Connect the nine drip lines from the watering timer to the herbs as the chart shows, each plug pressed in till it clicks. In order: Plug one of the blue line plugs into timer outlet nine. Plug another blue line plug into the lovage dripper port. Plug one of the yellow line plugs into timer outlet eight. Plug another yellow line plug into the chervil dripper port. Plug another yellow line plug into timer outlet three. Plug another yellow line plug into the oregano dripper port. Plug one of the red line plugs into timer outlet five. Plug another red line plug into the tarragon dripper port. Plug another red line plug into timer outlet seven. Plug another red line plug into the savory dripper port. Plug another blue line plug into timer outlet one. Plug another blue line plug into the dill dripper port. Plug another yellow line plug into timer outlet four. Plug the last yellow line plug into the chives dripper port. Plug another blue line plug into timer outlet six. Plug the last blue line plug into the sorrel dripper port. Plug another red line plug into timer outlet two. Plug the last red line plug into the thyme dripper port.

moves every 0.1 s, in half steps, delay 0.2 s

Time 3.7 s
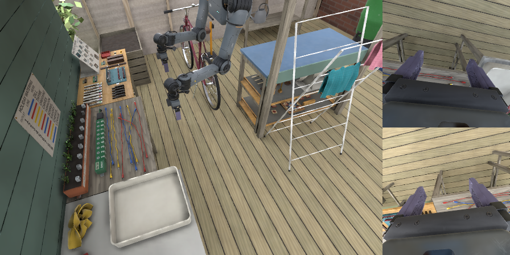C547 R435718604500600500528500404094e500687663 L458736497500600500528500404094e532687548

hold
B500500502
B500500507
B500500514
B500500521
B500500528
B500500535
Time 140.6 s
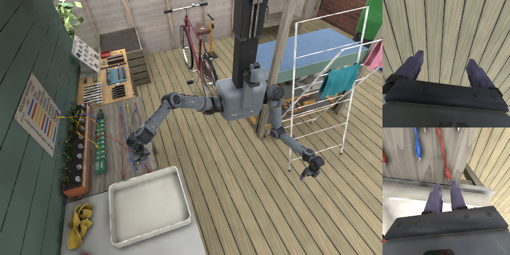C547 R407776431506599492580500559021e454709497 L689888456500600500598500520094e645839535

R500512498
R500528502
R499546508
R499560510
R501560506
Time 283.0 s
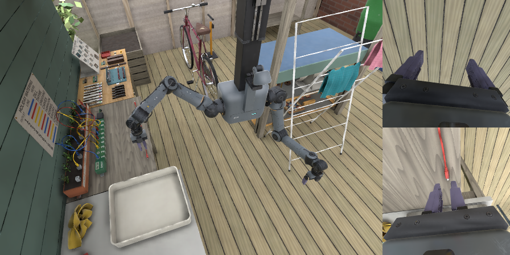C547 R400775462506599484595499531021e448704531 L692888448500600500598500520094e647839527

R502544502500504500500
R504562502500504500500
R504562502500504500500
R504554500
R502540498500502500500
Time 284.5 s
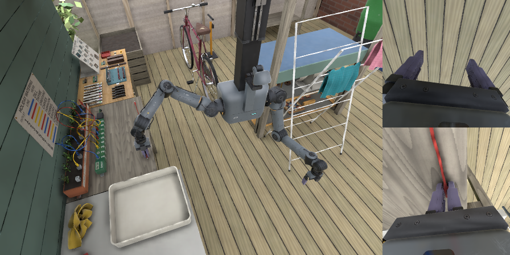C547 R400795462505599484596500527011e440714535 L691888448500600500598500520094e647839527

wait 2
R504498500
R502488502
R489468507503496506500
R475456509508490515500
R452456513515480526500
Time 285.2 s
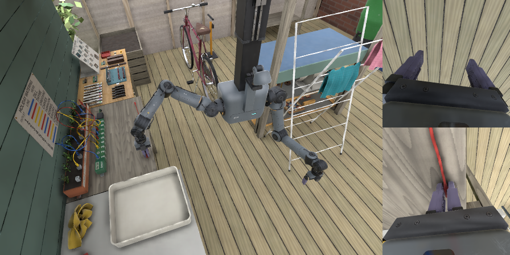C547 R400792462503599485596501529011e442712534 L692888448500600500598500520094e647839527

R432464515522470539500
R416470515529462551500
R408474516532456558500
R404472514532454560500e519482476
R402470514532454560500e503498494
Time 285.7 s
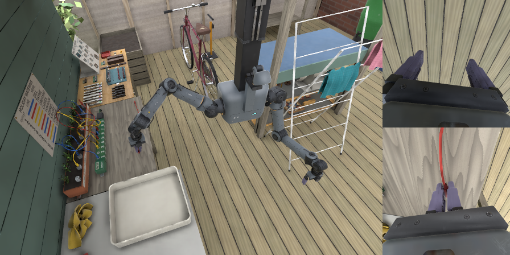C547 R383783466472596500581523554011e450702523 L692888448500600500598500520094e647839527

R402472514534452560500e497502506
R404470510534450558500e494506517
R409468506532448556500e491508527
R411470507533448554500
R411470507533448554500
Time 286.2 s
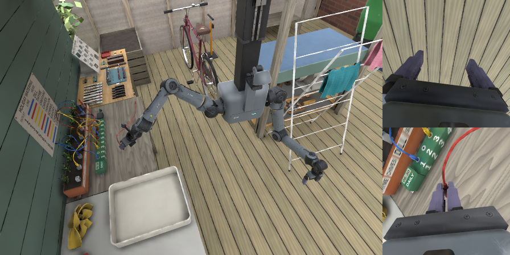C547 R354773469422562500524530592011e449702524 L692888448500600500598500520094e647839527

R411472503531448552500
R409484500525456547500
R407500500518468540500
R414518497511480527500
R424534492504490517500
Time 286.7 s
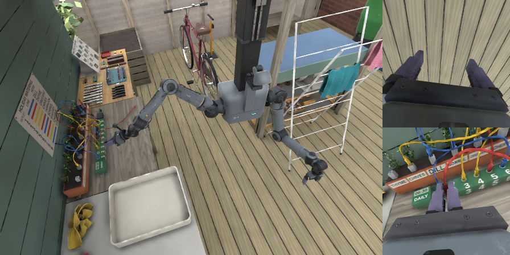C547 R329768469407526475475503597011e445707524 L692888448500600500598500520094e647839527

R447540492
R470538495
R488528497
R496518500
hold
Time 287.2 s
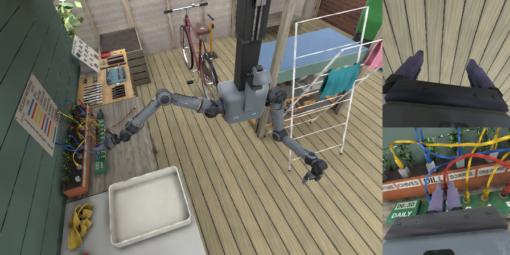C547 R316776468406519472471499596011e437720519 L692888448500600500598500520094e647839527

hold
hold
hold
R502506498
R502512498
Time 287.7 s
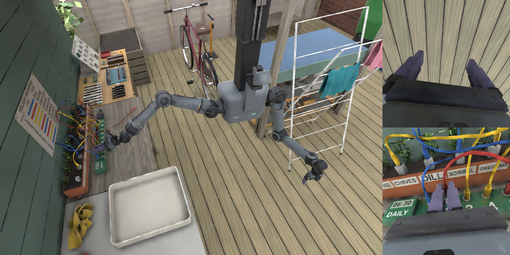C547 R316778468406519472471500596011e437721519 L692888448500600500598500520094e647839527

R502512498
R500508500
R502514500
R502522500
R504528500
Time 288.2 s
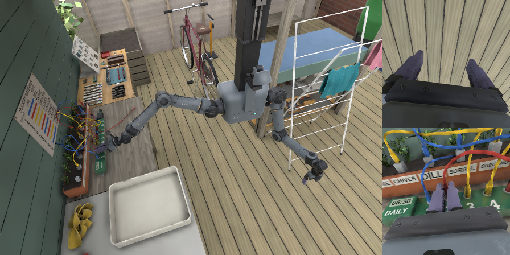C547 R316780467406519472471500596011e437722519 L691888448500600500598500520094e647839527

R504532500
R504534500
R506534501
hold
hold
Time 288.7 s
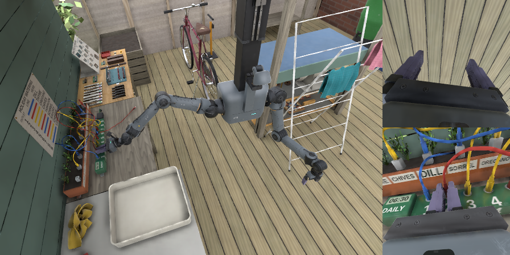C547 R316782467406517472471500596011e436723518 L691888448500600500598500520094e647839527

hold
R504518500502500496500
R502506500500500498510
R502504500500500498500
hold
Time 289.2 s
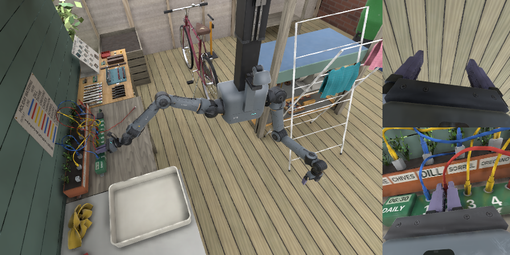C547 R316782467405516472471500596011e436724518 L691888448500600500598500520094e647839527

hold
hold
hold
hold
R506496503
R517490506
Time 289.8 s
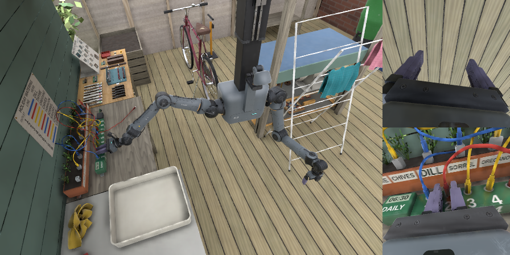C547 R317782467406517472471500596021e436724518 L692888448500600500598500520094e647839527

R535474510
R547454513
R551424515
R546406517502502498500
R539408528513502491500e562422521
